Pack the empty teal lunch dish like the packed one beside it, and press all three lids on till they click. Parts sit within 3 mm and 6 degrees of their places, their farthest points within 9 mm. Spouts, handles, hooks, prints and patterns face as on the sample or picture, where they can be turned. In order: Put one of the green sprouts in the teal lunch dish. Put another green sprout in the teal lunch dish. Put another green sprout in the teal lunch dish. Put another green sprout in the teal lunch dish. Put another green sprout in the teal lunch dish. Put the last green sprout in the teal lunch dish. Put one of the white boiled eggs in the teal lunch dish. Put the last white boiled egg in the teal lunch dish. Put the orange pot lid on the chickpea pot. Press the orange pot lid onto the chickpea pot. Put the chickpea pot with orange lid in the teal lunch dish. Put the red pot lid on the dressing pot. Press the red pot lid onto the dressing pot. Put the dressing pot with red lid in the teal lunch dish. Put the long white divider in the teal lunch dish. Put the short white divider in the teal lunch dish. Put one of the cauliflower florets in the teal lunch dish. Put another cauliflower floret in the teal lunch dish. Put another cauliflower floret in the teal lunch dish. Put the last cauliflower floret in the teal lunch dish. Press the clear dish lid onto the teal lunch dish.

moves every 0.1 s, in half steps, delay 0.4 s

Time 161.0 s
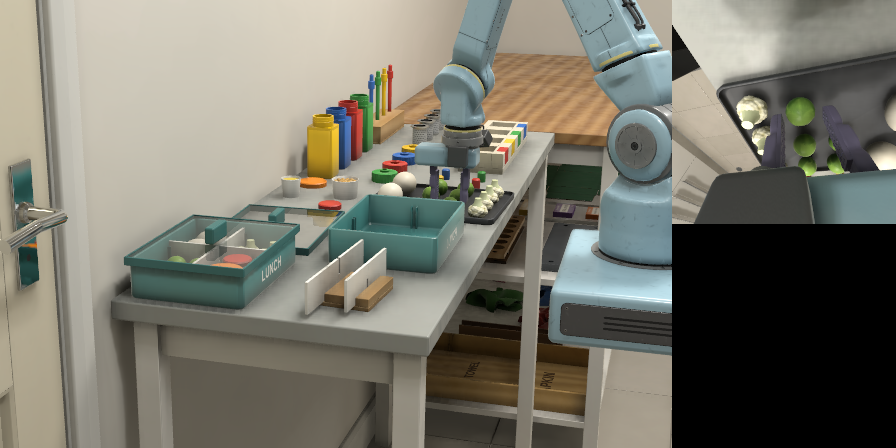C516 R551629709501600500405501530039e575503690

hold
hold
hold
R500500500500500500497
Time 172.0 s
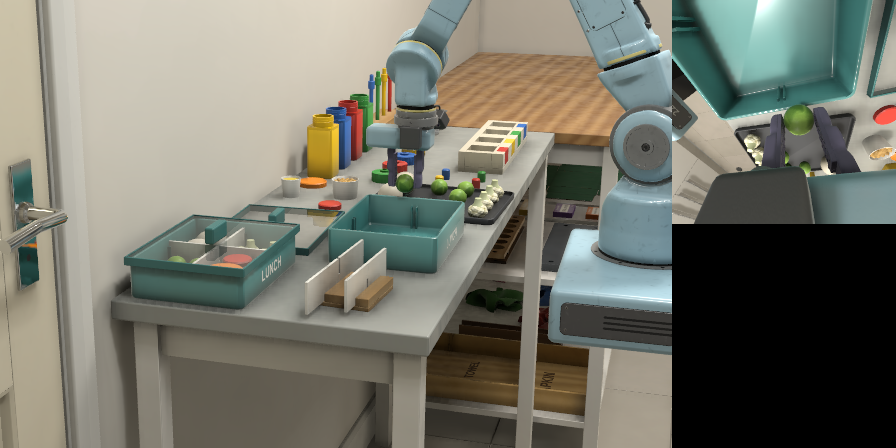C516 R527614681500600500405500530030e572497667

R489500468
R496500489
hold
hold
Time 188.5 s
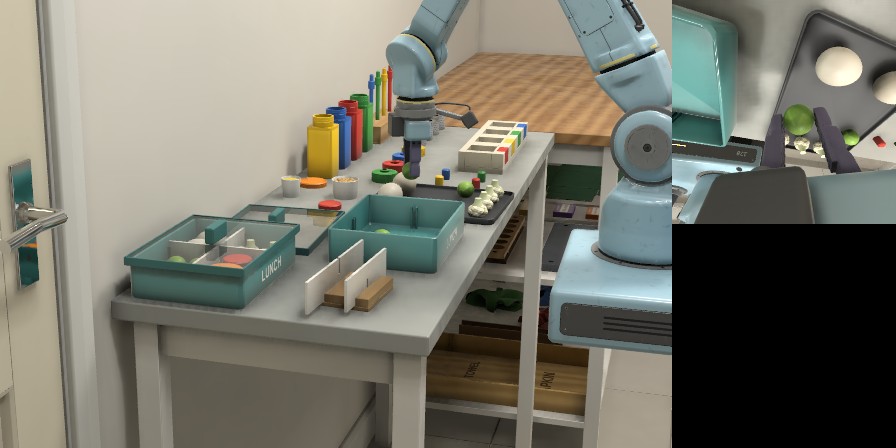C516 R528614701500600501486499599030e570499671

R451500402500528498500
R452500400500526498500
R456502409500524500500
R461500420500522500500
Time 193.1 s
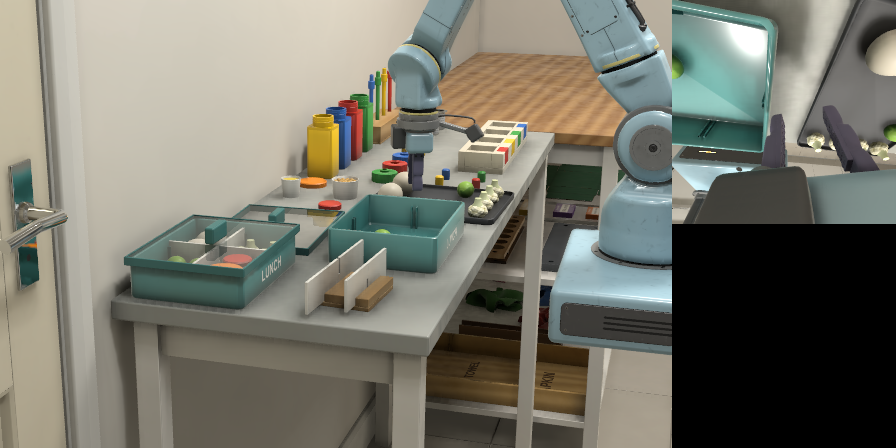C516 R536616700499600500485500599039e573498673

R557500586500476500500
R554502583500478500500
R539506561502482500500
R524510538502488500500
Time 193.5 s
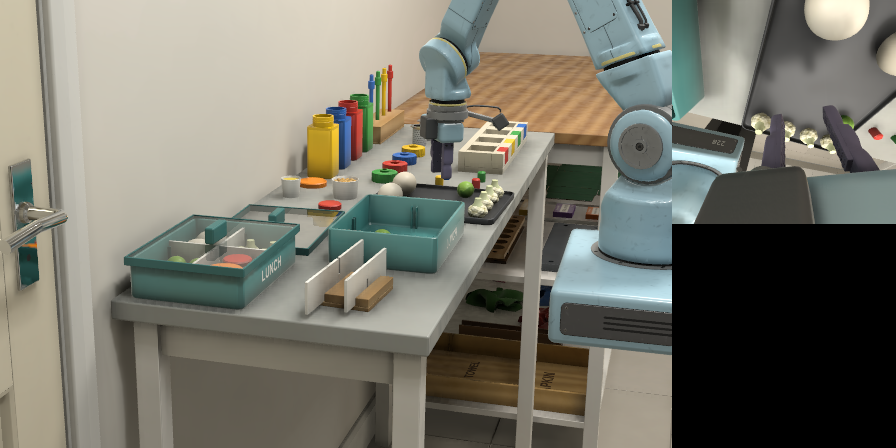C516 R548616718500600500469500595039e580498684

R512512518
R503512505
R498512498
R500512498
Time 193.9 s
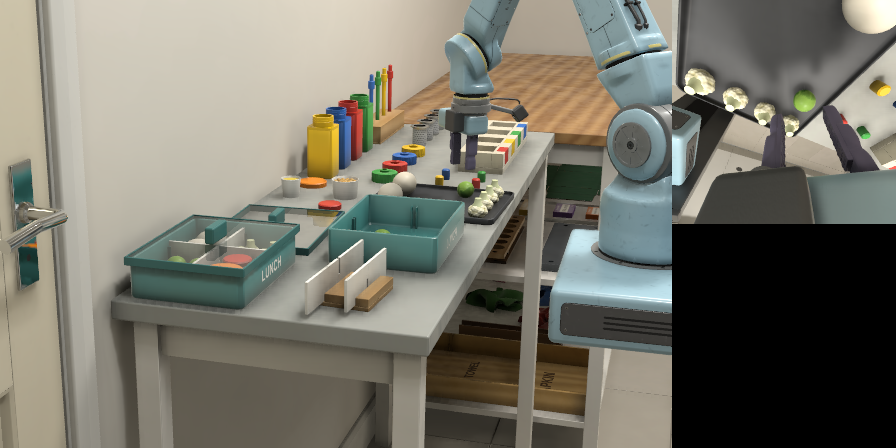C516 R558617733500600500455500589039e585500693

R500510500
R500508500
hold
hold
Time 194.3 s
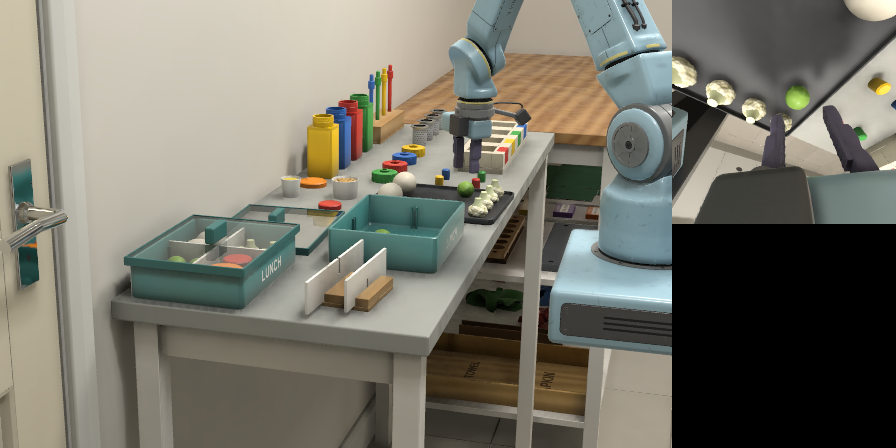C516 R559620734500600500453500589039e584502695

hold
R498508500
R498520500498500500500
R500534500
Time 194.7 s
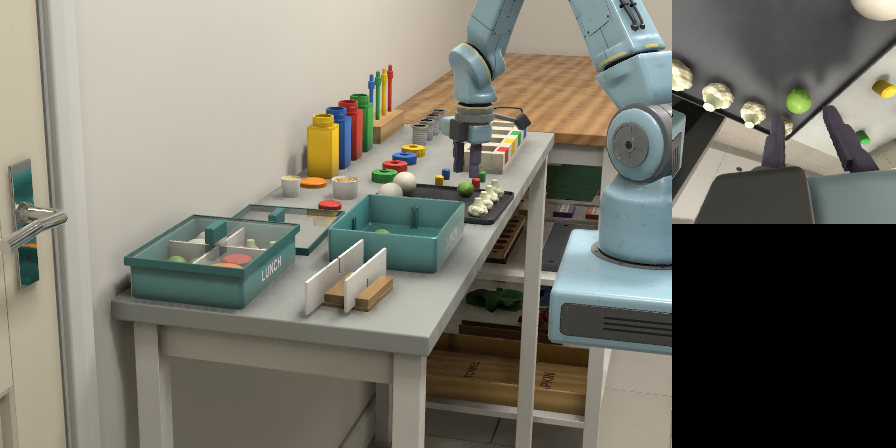C516 R559621734500600500454500589039e583502696

R500540502
R498528502
R497512505
R499502504
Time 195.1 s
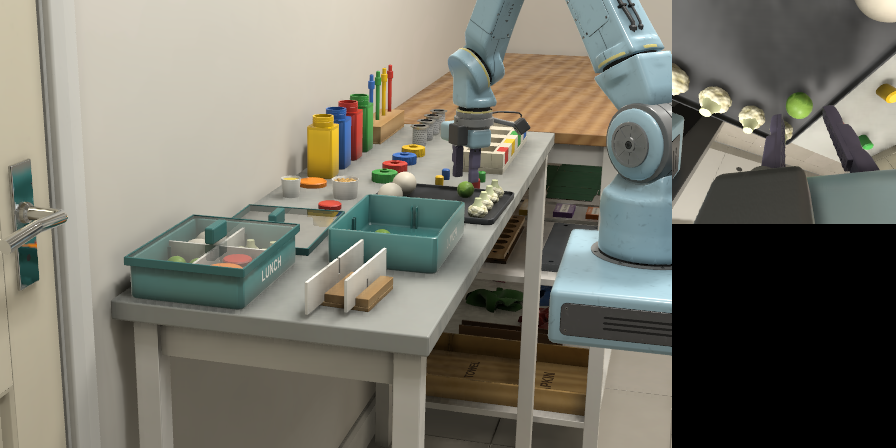C516 R559625734500600500453500589039e582505699

hold
R500500500500500500491
hold
hold
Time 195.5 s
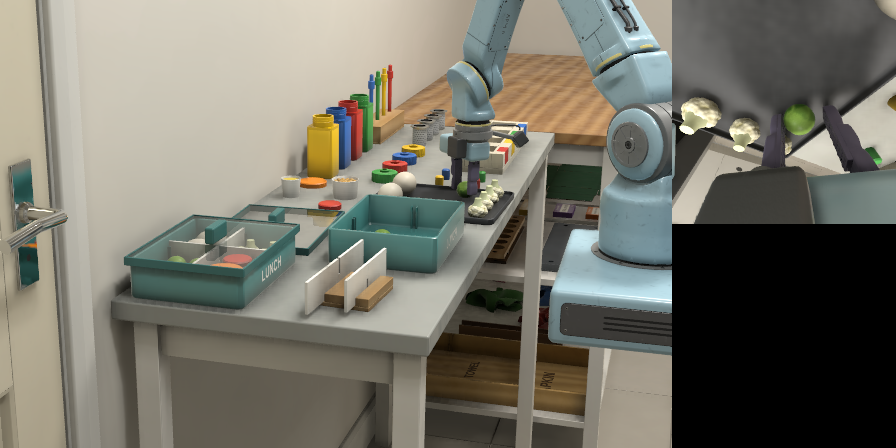C516 R558629735500600500453500589039e580507701

hold
R500500500500500500497
hold
hold
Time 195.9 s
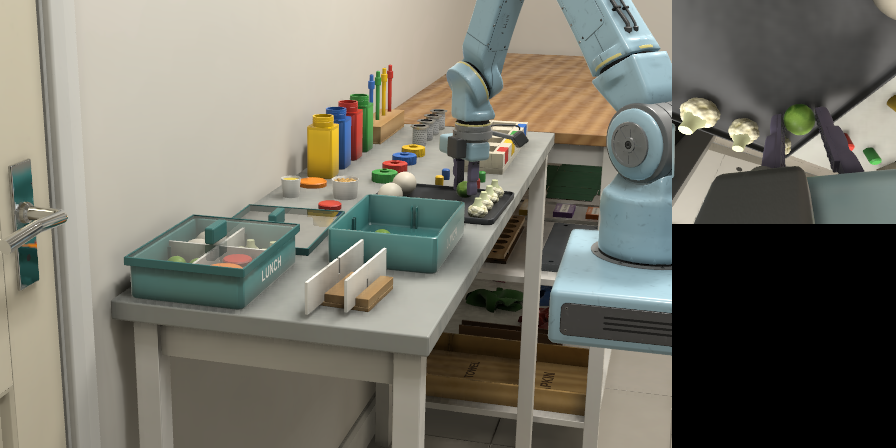C516 R558629735500600500453500588030e580507701

hold
hold
hold
hold
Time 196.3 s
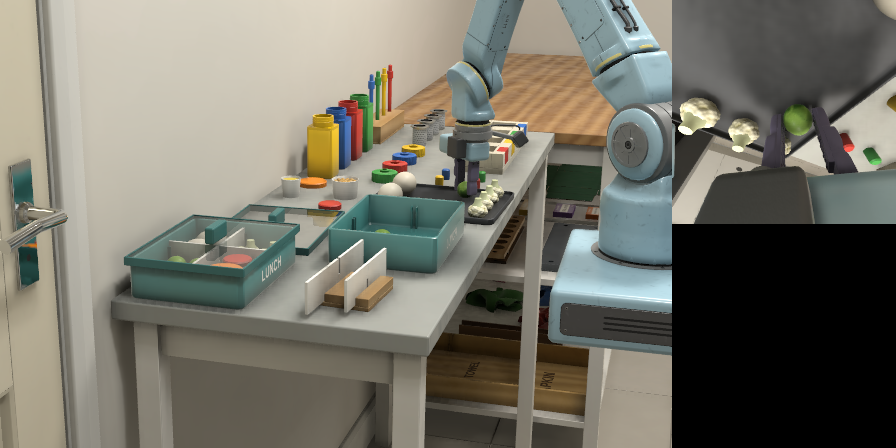C516 R558629735500600500453500588028e580507701

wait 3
R500488500
R500472500
R497446496
R491430488500502500500
R476440462500510500500
R458464437500516500500
R444486420500522498500
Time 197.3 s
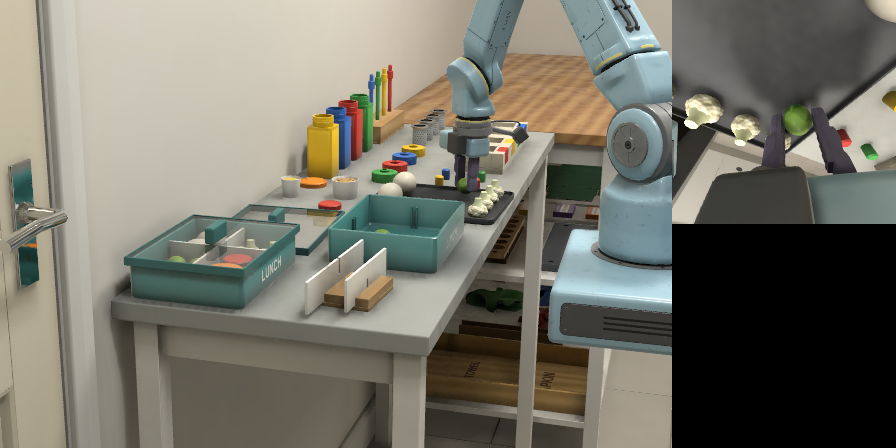C516 R558625735500600500454500589028e582504697

R436496409500528500500
R433500404500530500500
R433500404500530500500
R432500402500532498500
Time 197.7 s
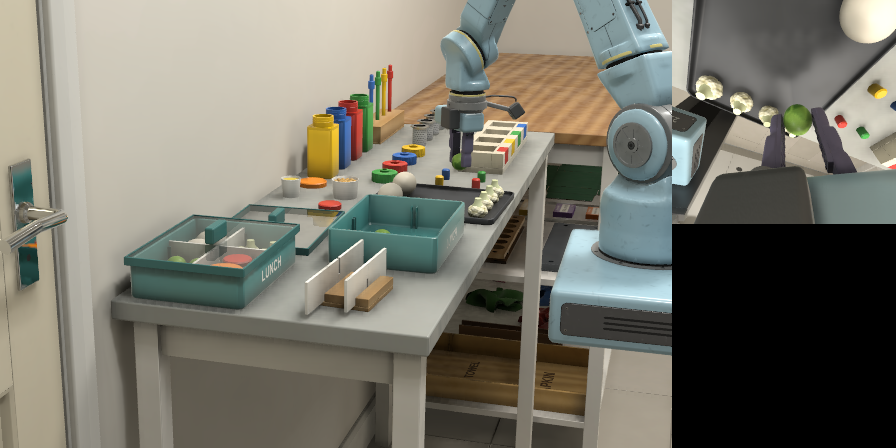C516 R552614725500600500462500592028e581498685

R432500402498532498500
R435500403498532500500
R433500404500532500500
R433500404500532500500
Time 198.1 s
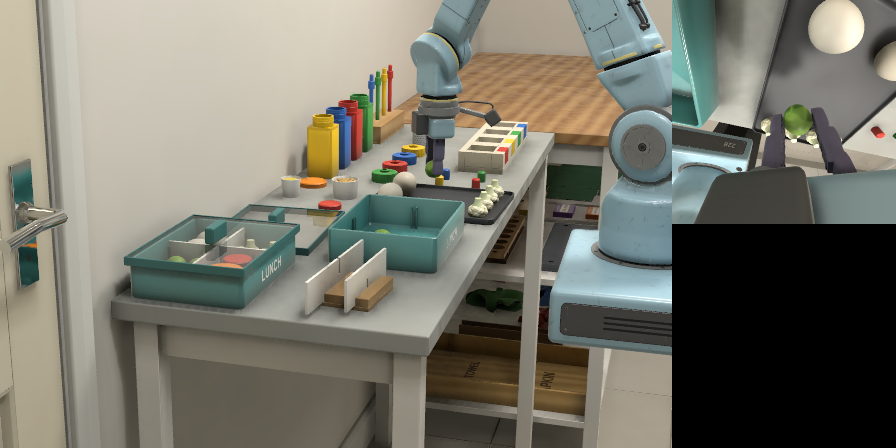C516 R537614704500600500483500599028e574497672

R433502404500530500500e464514434
R439500413500528500500
R444500420500526500500
R463500449500518500500
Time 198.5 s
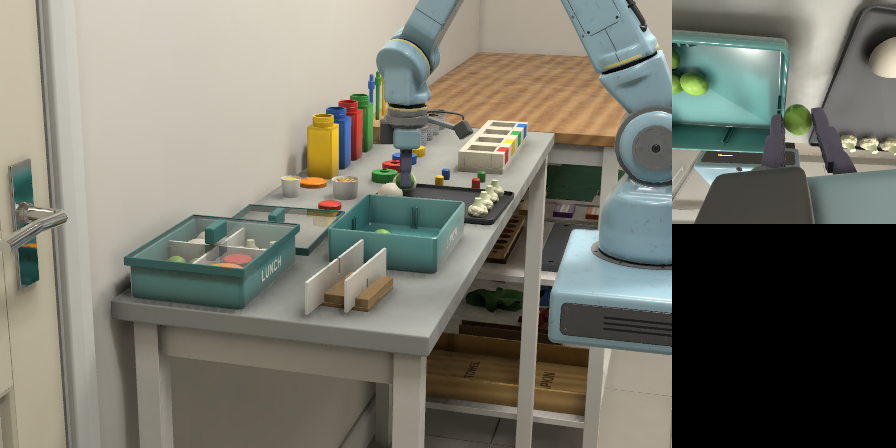C516 R520614680500600500510500599028e566499660

R480500472498508500500
R494500489498502500500
hold
hold
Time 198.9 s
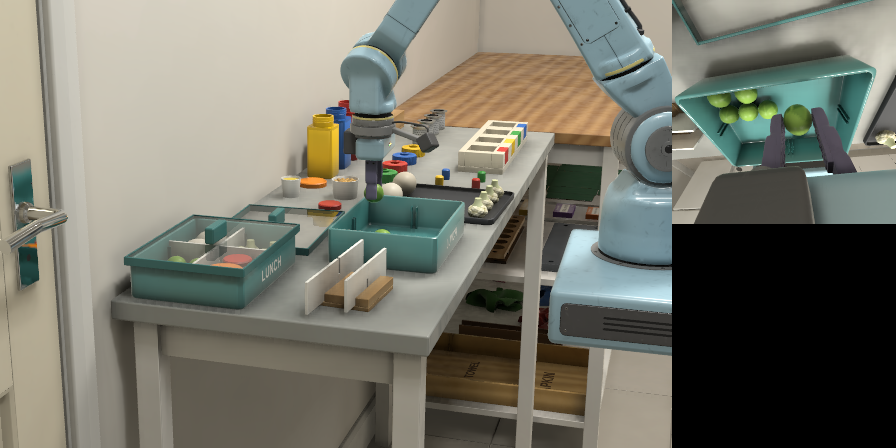C516 R509614665500600500527500596028e560502649

hold
R500508502
R498518500502502500500
R498536500
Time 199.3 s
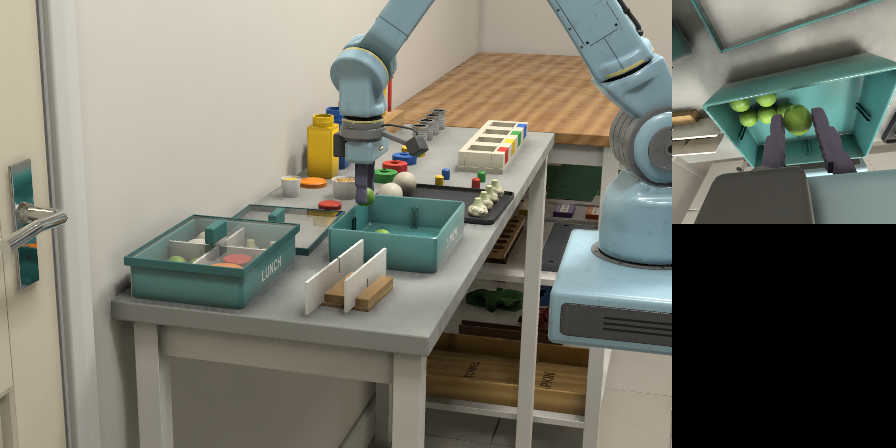C516 R507614663500600500529500596028e560502648

R500550500500500500500
R502554502
R500548500
R499530494
R498514492
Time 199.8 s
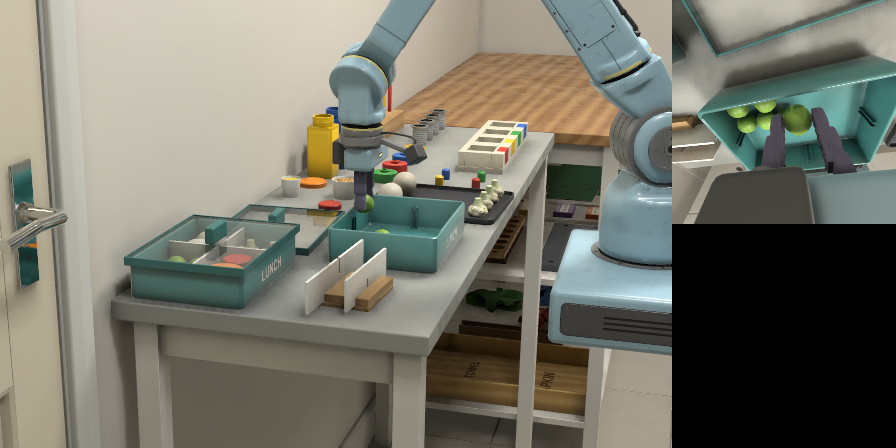C516 R507621663500600500530500595028e555506648

R498504488
R496502489
hold
R500500498500500500508
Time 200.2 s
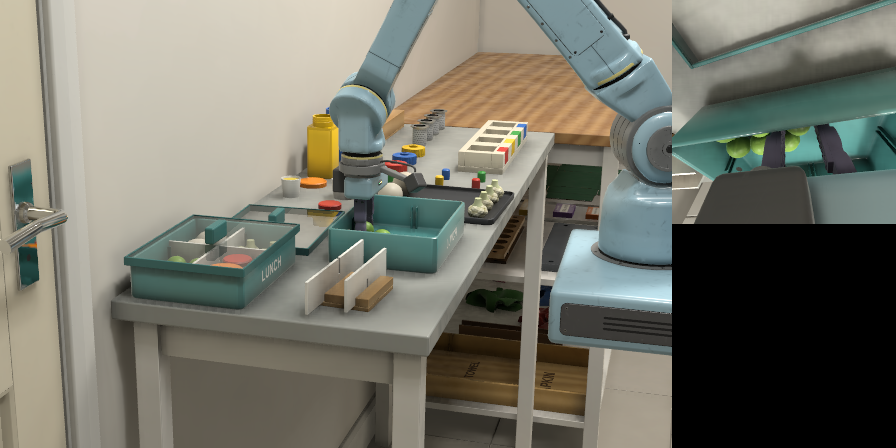C516 R507628662500600500530500595028e550509649

hold
hold
hold
hold
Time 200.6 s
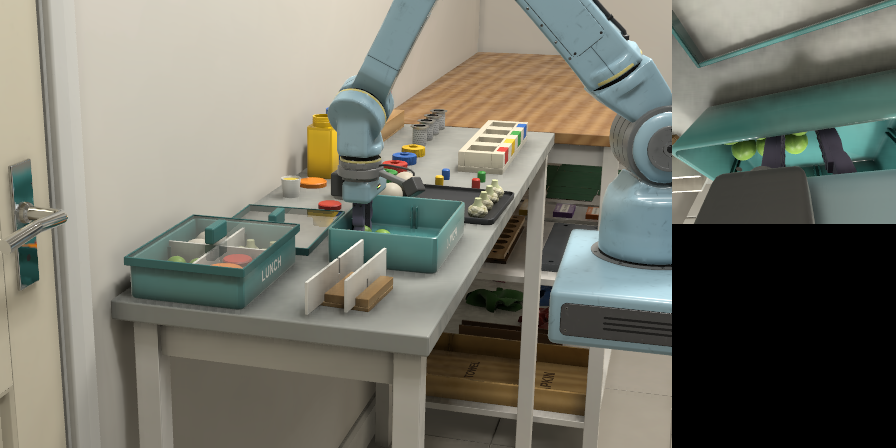C516 R507629660500600500530500595029e550510648

hold
hold
R500488500
R500476500
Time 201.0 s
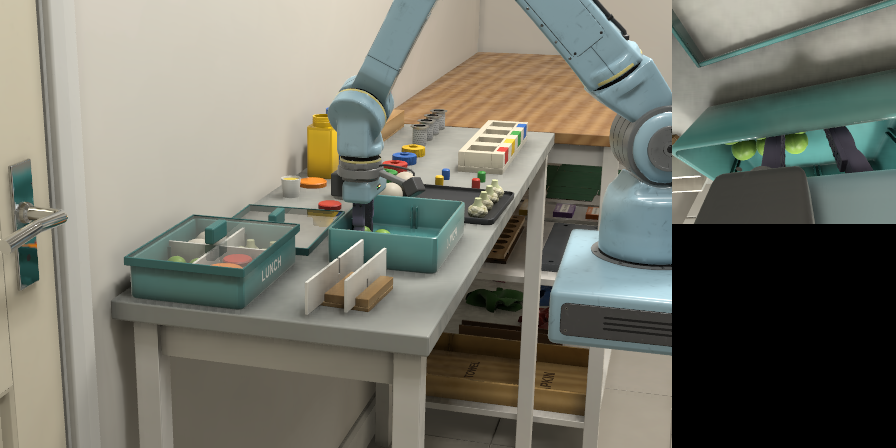C516 R507629660500600500530500595036e550510648

R500470500
R502474508
R508484529
R514494546
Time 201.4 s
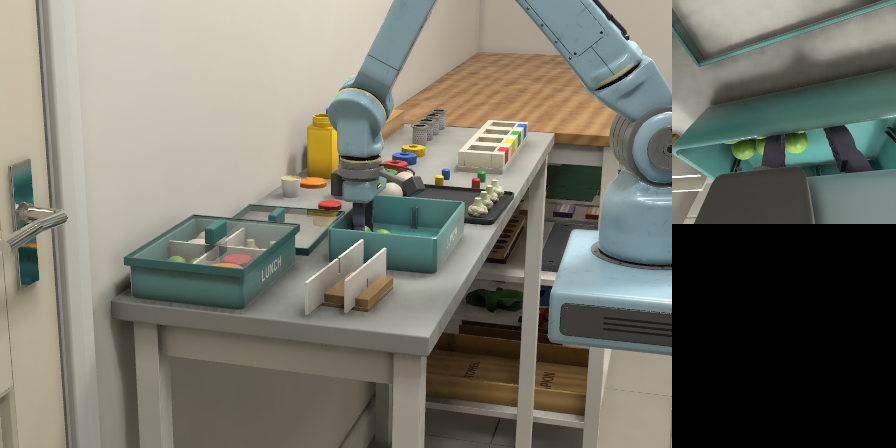C516 R507627660500600500530500595036e551508648

R516500546
R512506536
R506522521
R502538508
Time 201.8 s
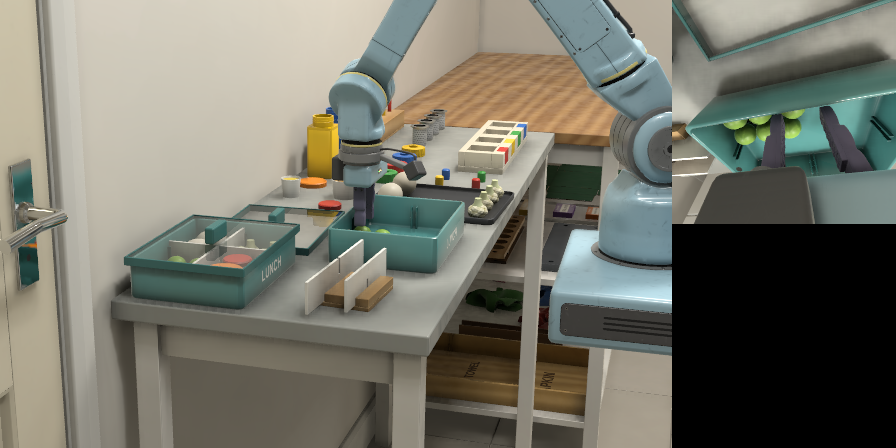C516 R508622664500600500530500595036e554506651

R499530494
R498516490
R498506488
R496502489
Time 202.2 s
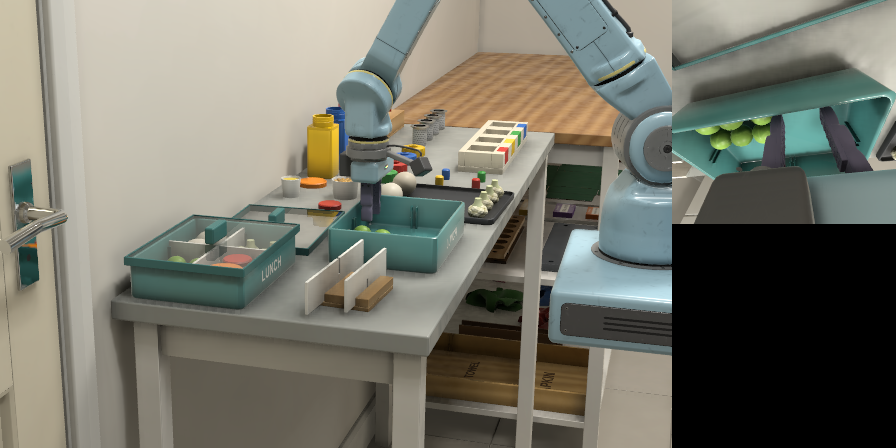C516 R510626671500600500530500595036e552508655

hold
R499500496
R500500500
hold
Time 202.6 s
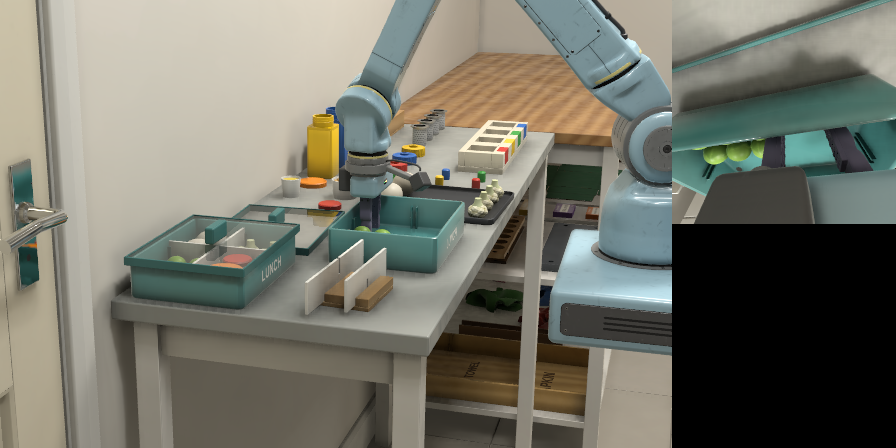C516 R509629669500600500530500595036e550509654

R500498500
R500490502
R501478504
R501454506
R502436512
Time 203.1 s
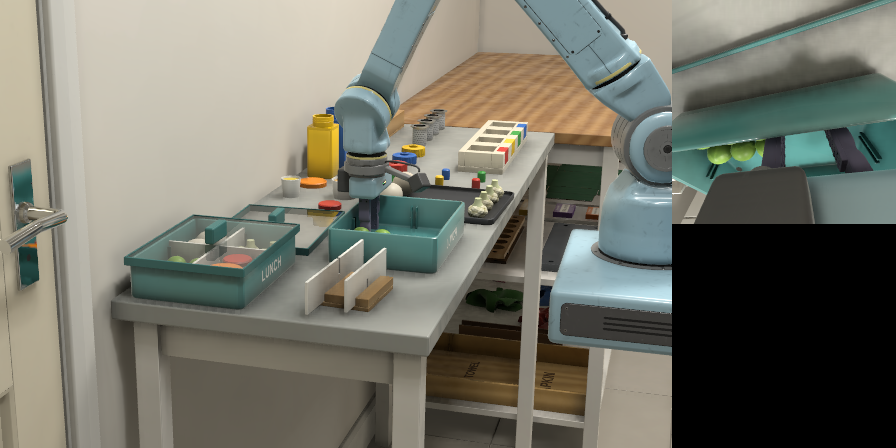C516 R509629668500600500530500595036e550509653

R506438529496500501500
R509452551493500504500
R515474579493502504500
R520490596492502502528
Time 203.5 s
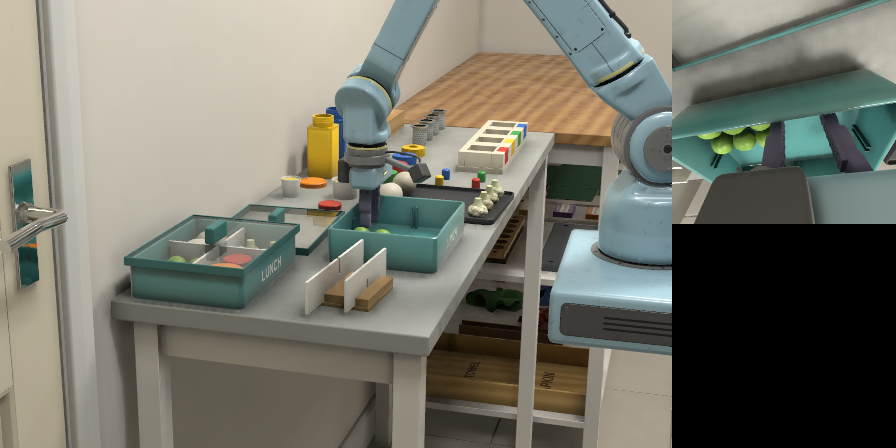C516 R510620670500600500530500595036e557504653

R520500604490500502500
R520500604491500504500
R521500602491502504500
R521500598492502502500
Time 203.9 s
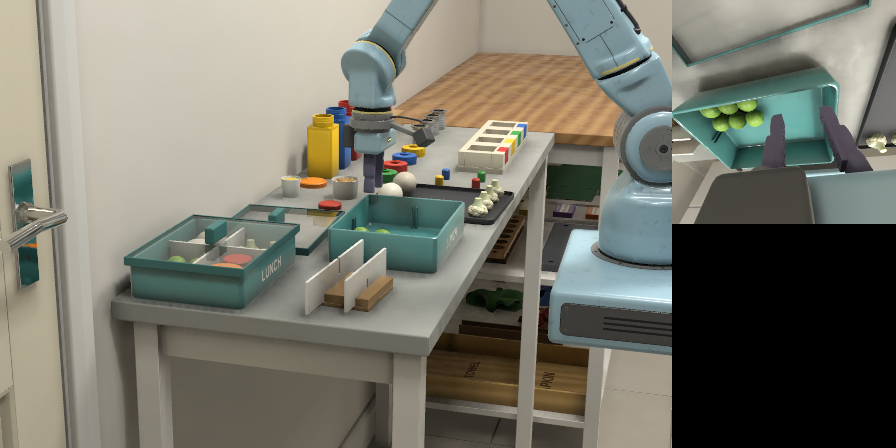C516 R513613685498600495531506595038e562501663

R517504580492502502500e501516551
R512508559493500504500e498516541
R507516533495500503500
R503520514
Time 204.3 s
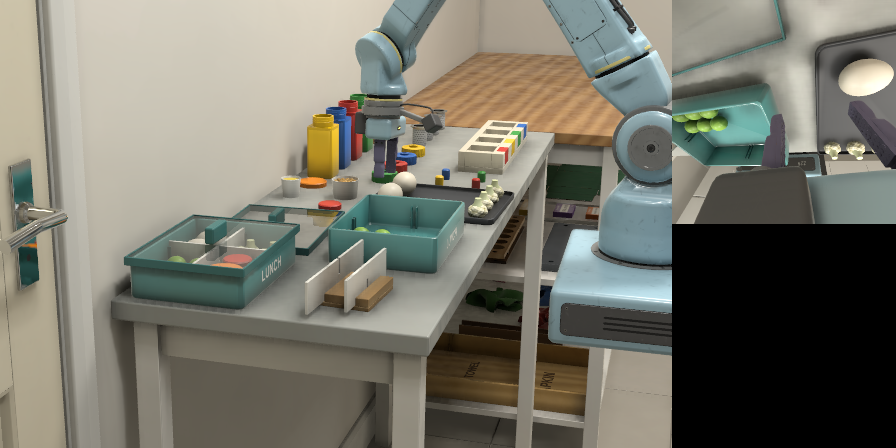C516 R517613705496599488531512594064e564504678

R498518500
R500514498
hold
R500502500
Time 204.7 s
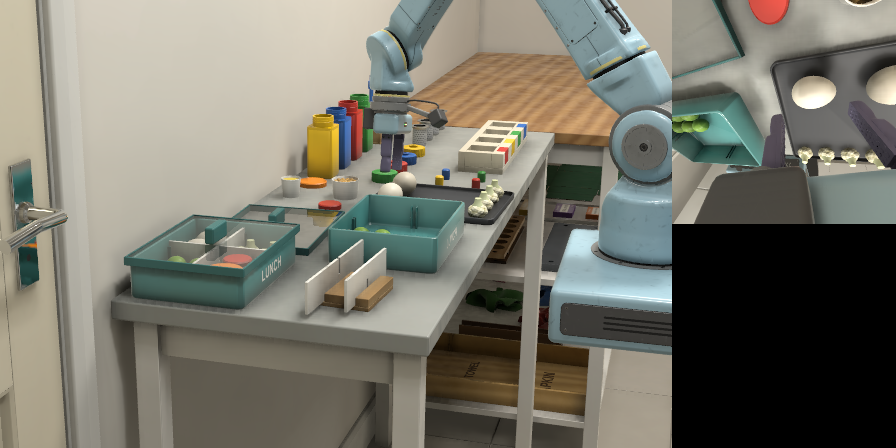C516 R520616716494598484531517593064e564507685

hold
hold
R500510498500502500500
R501522496500504498500
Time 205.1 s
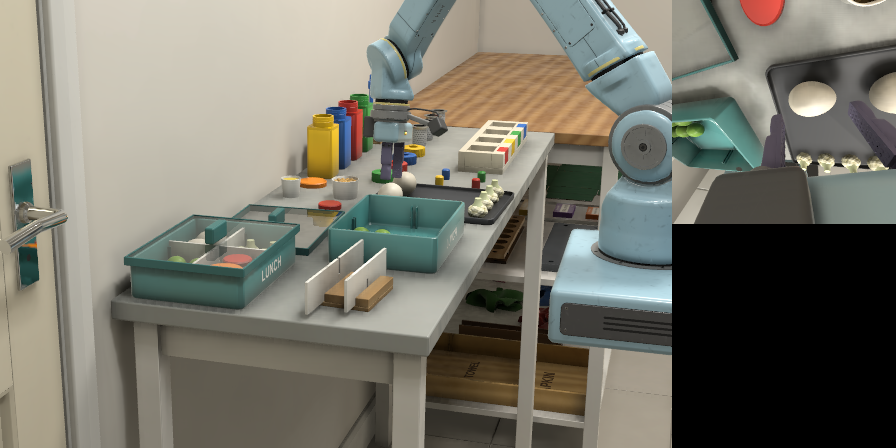C516 R519618716494599484531517593064e563508686

R499536496
R500544500
R503534504
R503514505
hold
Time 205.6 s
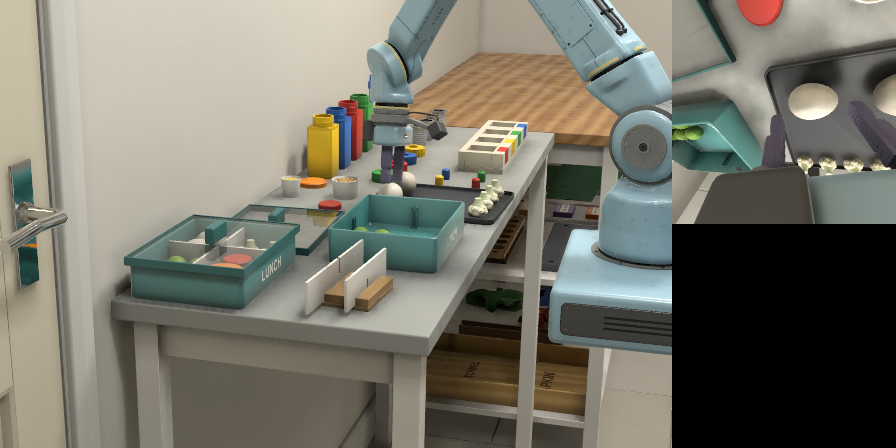C516 R519621715495599484533517593064e560510687

hold
R500500500500500500489
hold
hold
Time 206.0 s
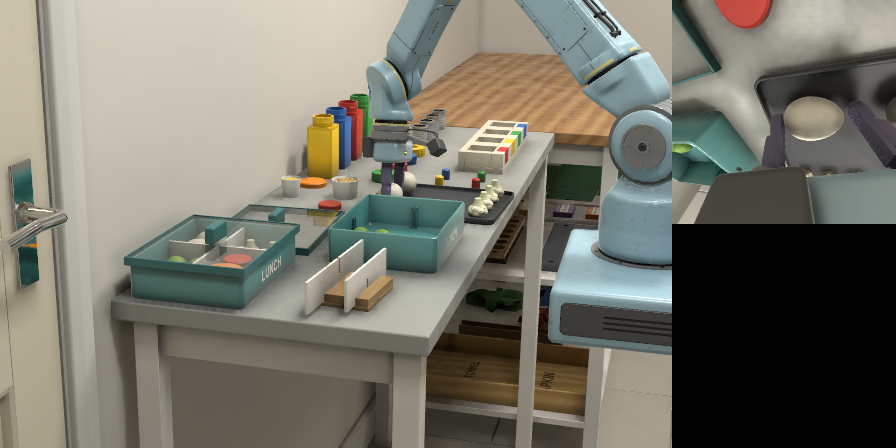C516 R520627716495599484533517593064e559513689

hold
hold
hold
R500490500
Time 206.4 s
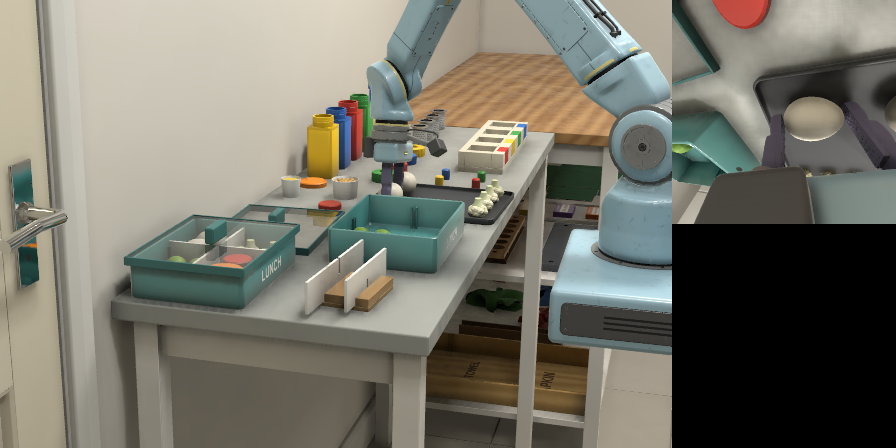C516 R520627716495599484533517593055e559513689

R500474500
R500450498500502500500
R499434496500504500500
R497442484500516500500
R494458471500532500500
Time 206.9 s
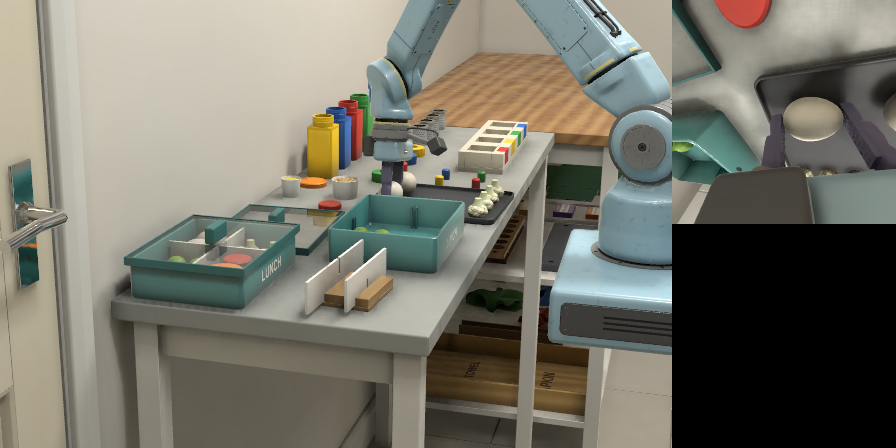C516 R520623716495599484533517593054e560511688

R491480459500552500500
R492494453500566500500
R492502451500572500500
R491500449500574500500
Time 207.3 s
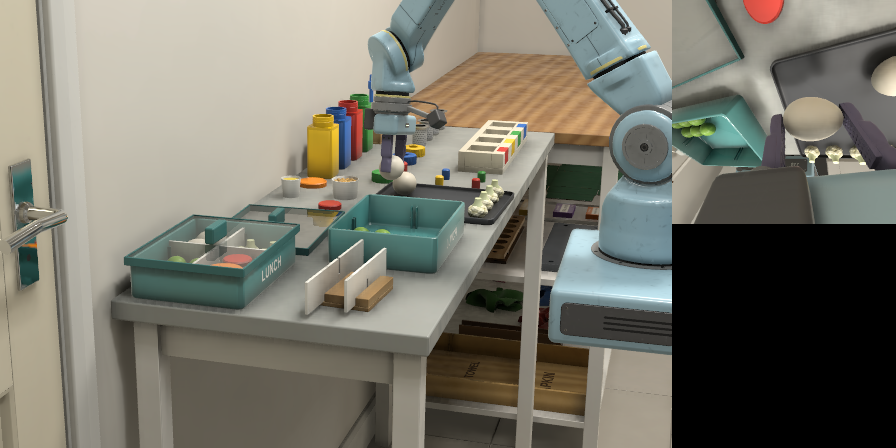C516 R519612711491598485549517585054e565505681

R491500449500574500500
R492500451500572498500
R492500451500572498500
R494500450500574500500
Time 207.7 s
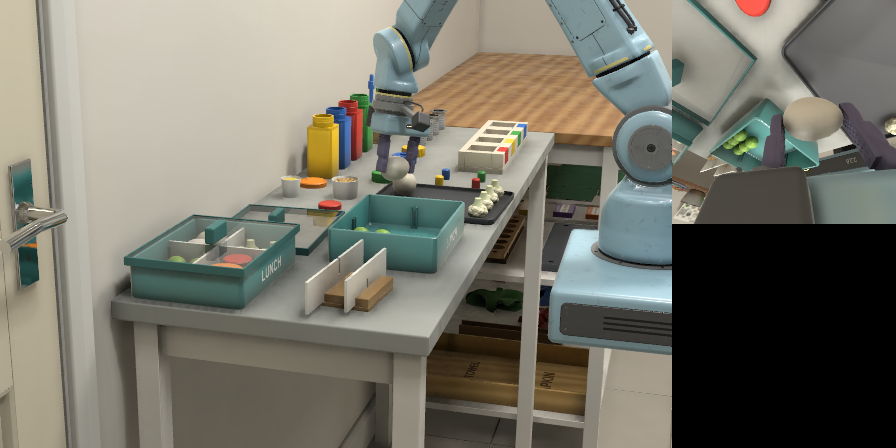C516 R517612702485598491583518553054e565501670

R494500454500568500500
R496500462500558500500
R497500474502538500500
R499500486500522500500
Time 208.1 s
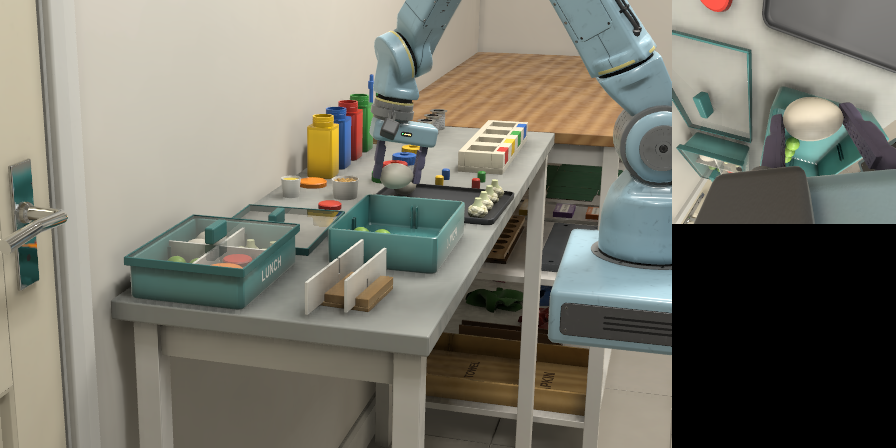C516 R515612691482598500598518502054e564500656

hold
hold
R498506500500500498500
R496516499
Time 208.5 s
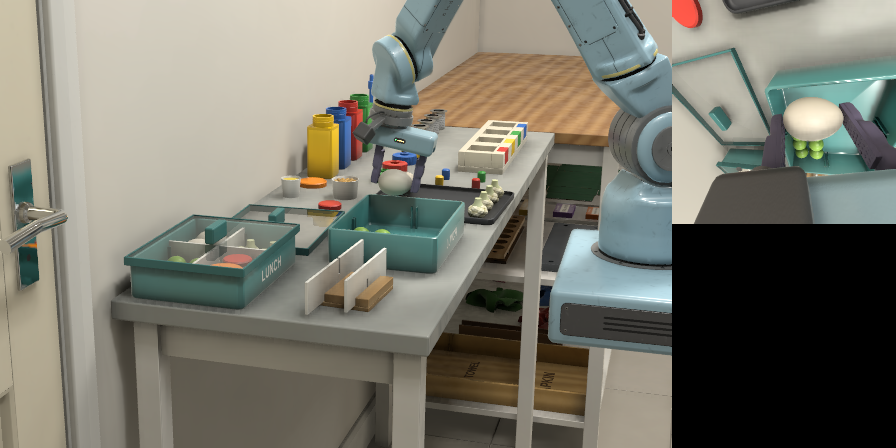C516 R514612685483598506594518471054e563500647

R496532501
R496546503
R494552501
R492550502
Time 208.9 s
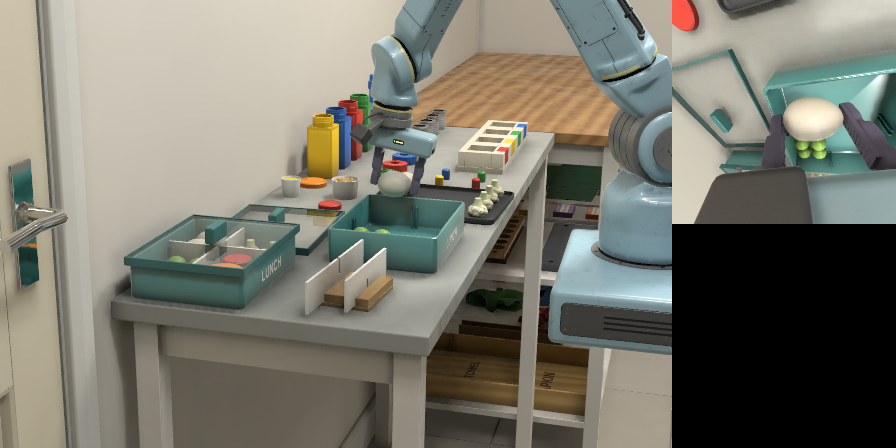C516 R514614685484598505594517470054e562501647

R494536501
R498520500
R500508500
R500502500500502500504
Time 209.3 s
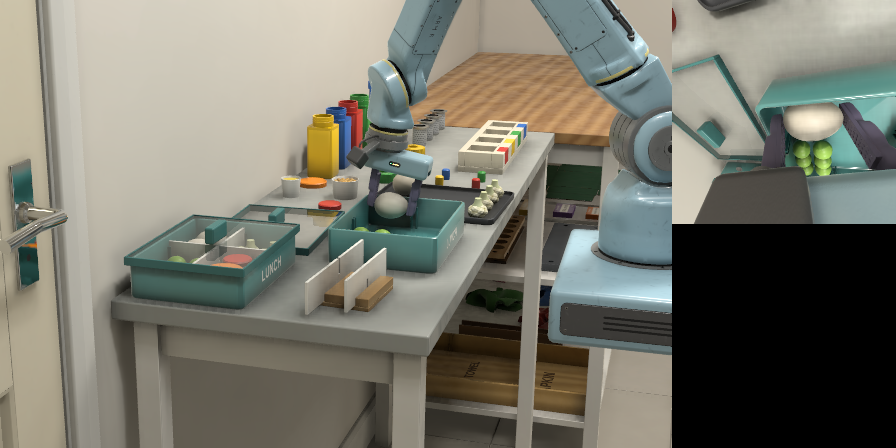C516 R513624685484599506594517471054e554506651

hold
hold
hold
R500498500
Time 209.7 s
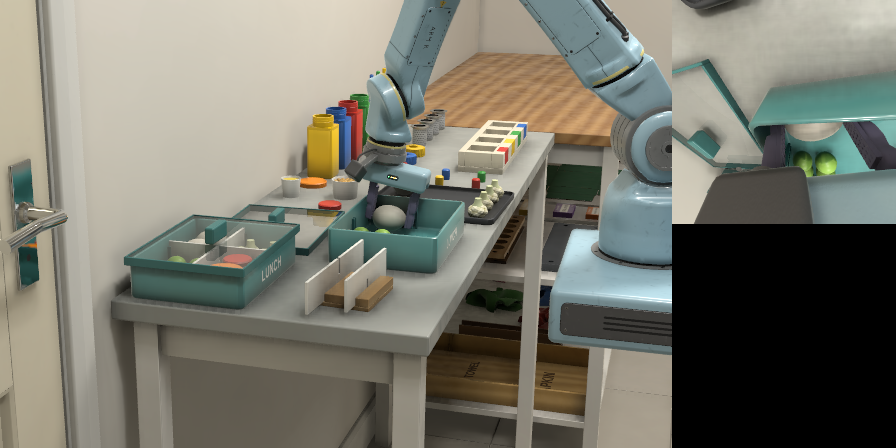C516 R512627685484598506594517470059e552507653

R500492500
R500486500
R500482500
R500482500
hold
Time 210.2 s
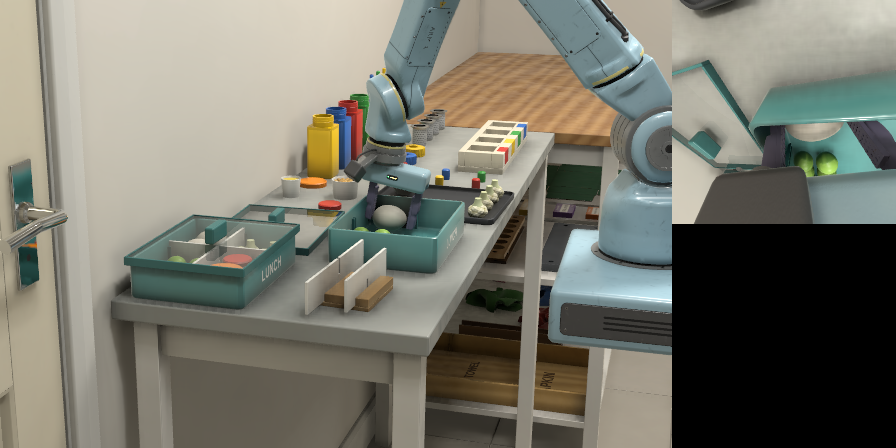C516 R512627685484598506594517470058e553507652

R500496500
hold
R500500500500500500493
hold
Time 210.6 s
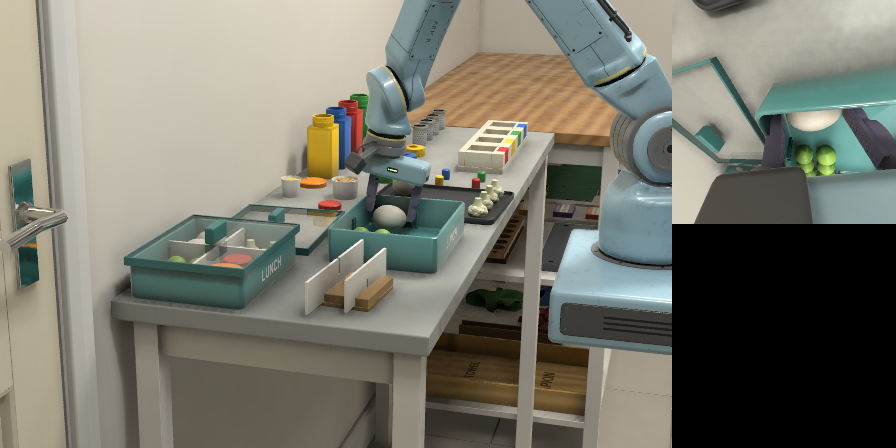C516 R512623685484598506594517470058e555506651

hold
hold
hold
hold
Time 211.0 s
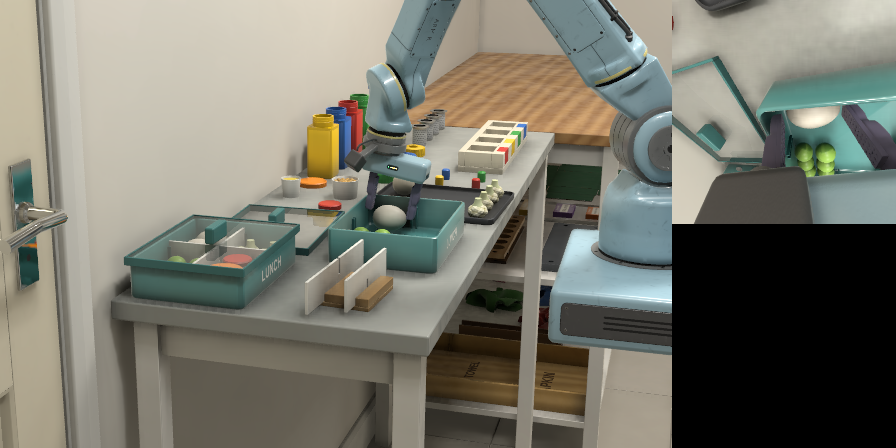C516 R512623685484598506594517470051e555506650

R502486500
R504472501500498500500
R506458507500494500500
R506454519500486500500
R511468543500468500500
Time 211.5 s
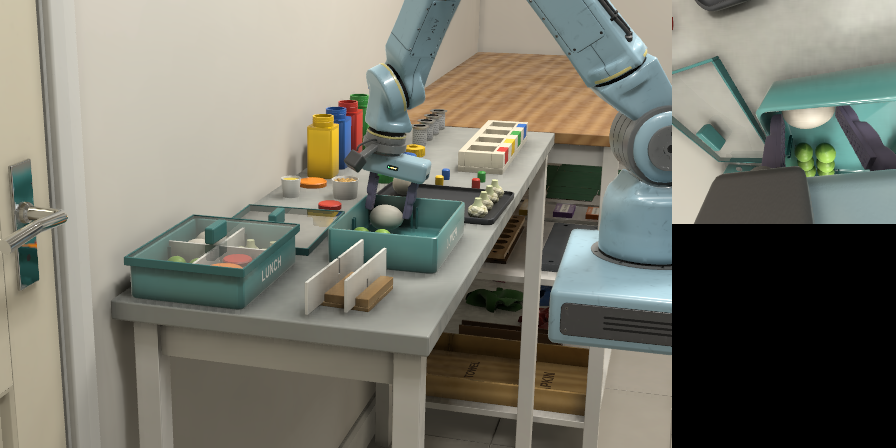C516 R512622685484599506594517470051e555505650

R516488566498448500512e514496565
R518498578498436500500e509502580
R521500579500430500500
R521500581500426500500
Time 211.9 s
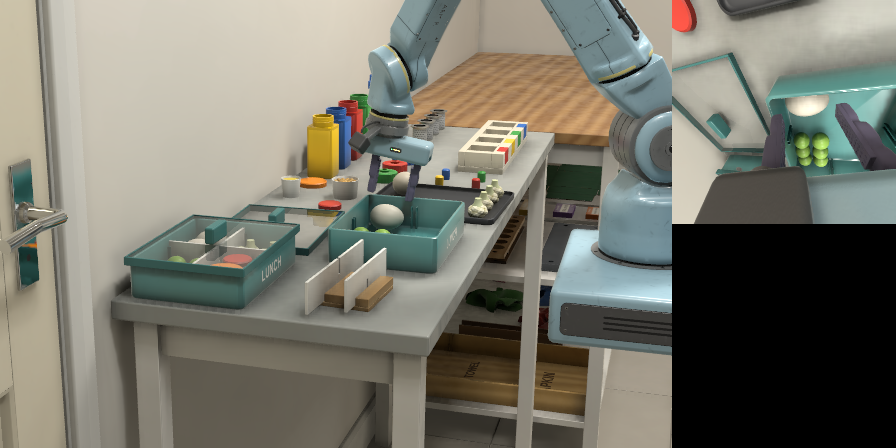C516 R514613690483599504597517482051e562501652

R522500585500422500500
R522500587500420502500
R523500589500420502500
R522500587500422500500
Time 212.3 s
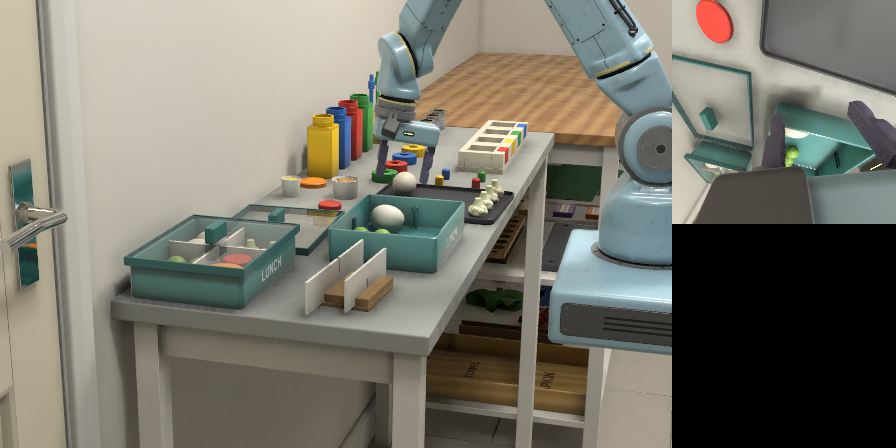C516 R518613705484599496595517526063e564502670

R521500581500428500500
R519506563500444502500
R513512542500464502500
R504516520500482500500
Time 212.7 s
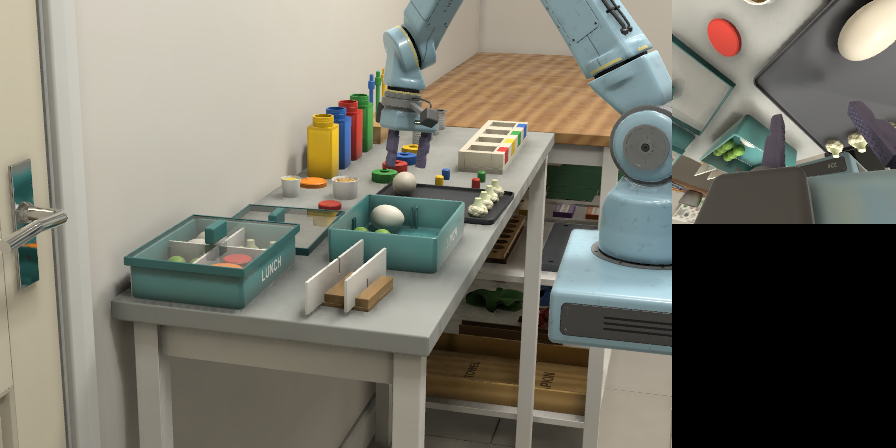C516 R524613724489599487564517575063e566507688

R501518506
R500516500500498500500
R500512498
R500508500
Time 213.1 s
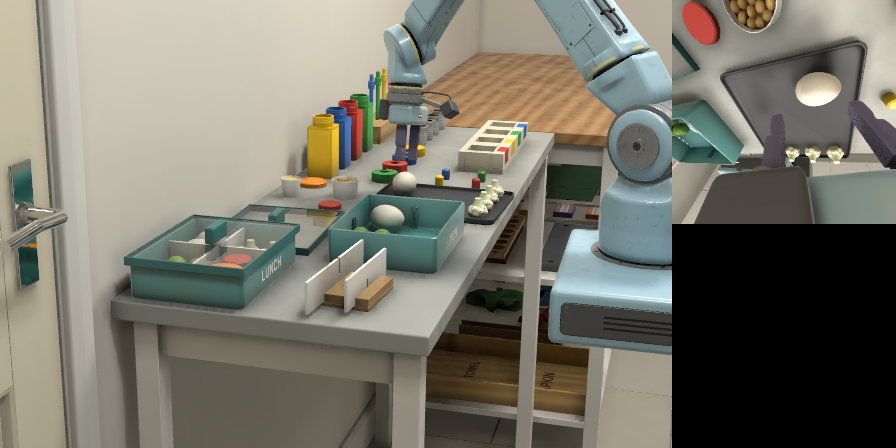C516 R527615737495598484532517593063e567511697

hold
hold
hold
hold
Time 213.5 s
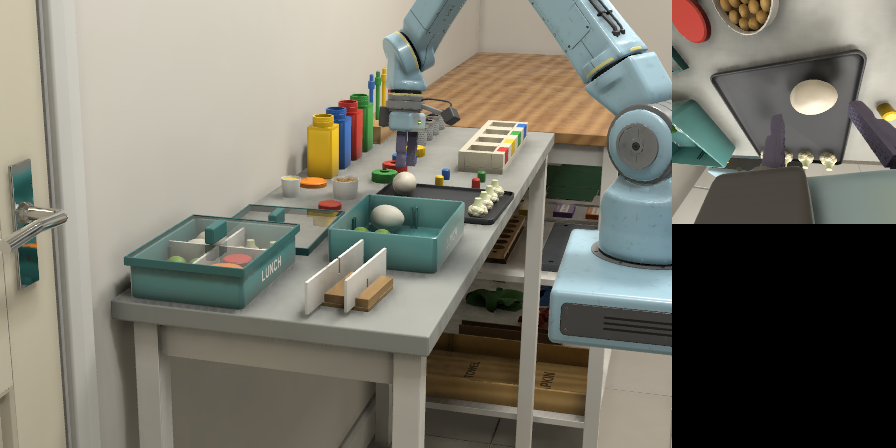C516 R527618737495598483531517593063e566512698

hold
R500500498
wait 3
R498510500500502500500
R498522500
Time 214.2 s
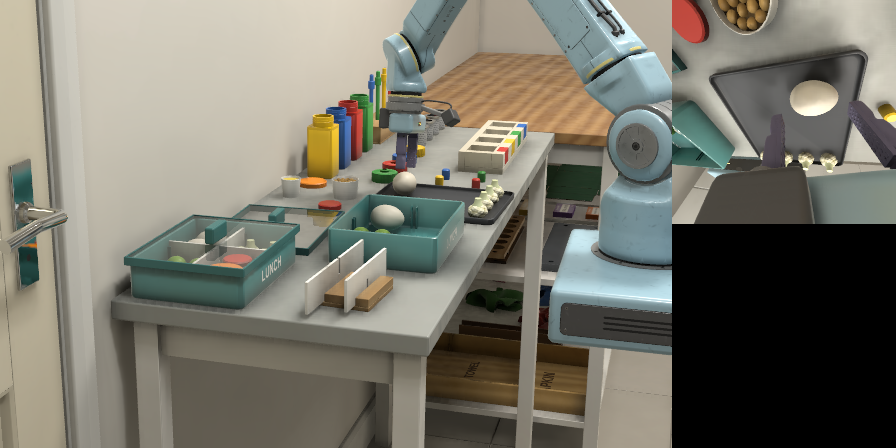C516 R527618736495598484531517593063e566512698

R500536500500502500500
R502542500
R503532504
R501516506
hold
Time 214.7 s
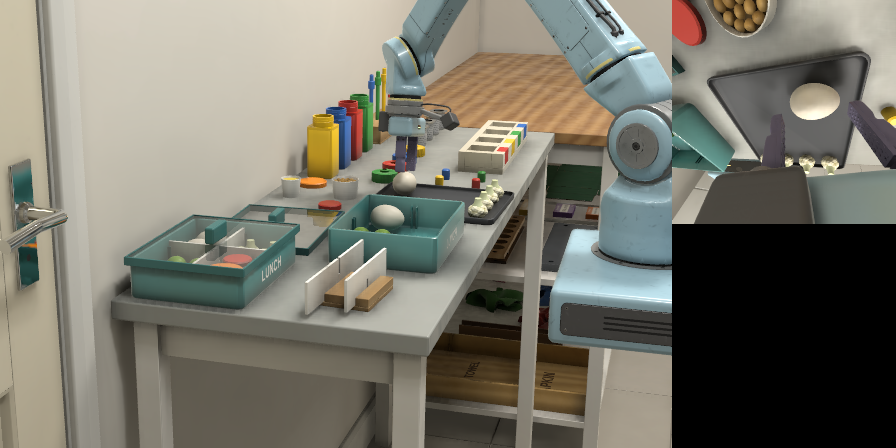C516 R527623736495599484532517593063e565514699

hold
R500500500500500500489
hold
hold
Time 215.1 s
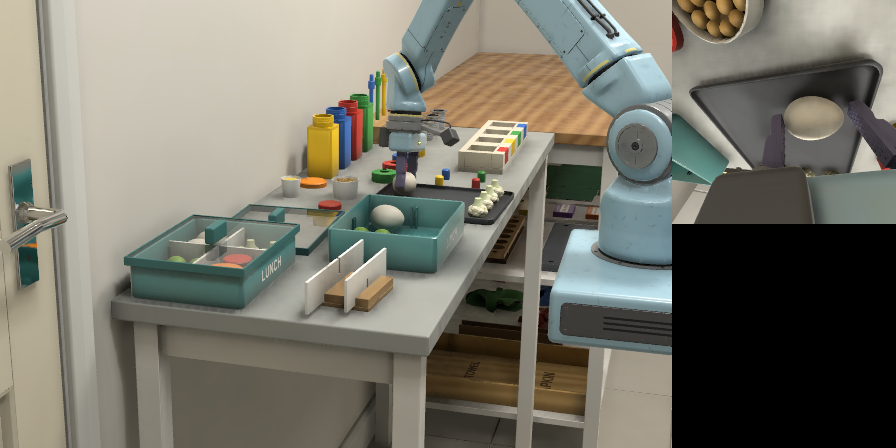C516 R527627737495598484533517593063e563517702

hold
hold
hold
R500488500
